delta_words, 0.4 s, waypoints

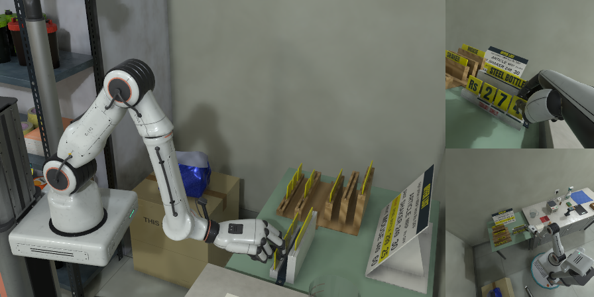R 149 930 1079, 57 80 18, 82 -53 -23, 0, tips 27 80 166, 30 100 179, 5 90 182, -14 54 84, -30 54 77. Base. Camera 1849, 0 48 88, 100 -1 0

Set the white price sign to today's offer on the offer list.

R right 1 down 8 near 1 tipaway 1 tipleft 1t499504498i500494499m500495498r500499500l501500500 B500500500
